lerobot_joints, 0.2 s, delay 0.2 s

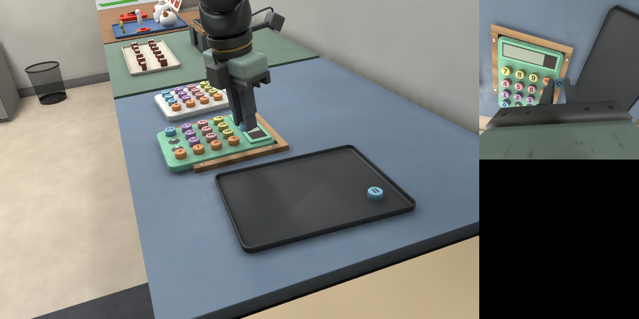R joints -56 62 -11 57 8 57 26, 492 539 72, 8 3 -100, 35 -94 0, 19. Torso joints 519. Camera 312 -73 369, 22 83 -51, 95 -31 -10
{"j1.pos": -56.0, "j2.pos": 62.3, "j3.pos": -11.0, "j4.pos": 57.0, "j5.pos": 8.4, "j6.pos": 57.1, "j7.pos": 26.3, "grip.pos": 17, "t1.pos": 518.5}

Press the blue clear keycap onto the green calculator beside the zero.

{"j1.pos": -61.9, "j2.pos": 63.3, "j3.pos": -6.8, "j4.pos": 55.8, "j5.pos": 5.3, "j6.pos": 56.7, "j7.pos": 18.8, "grip.pos": 0, "t1.pos": 518.5}
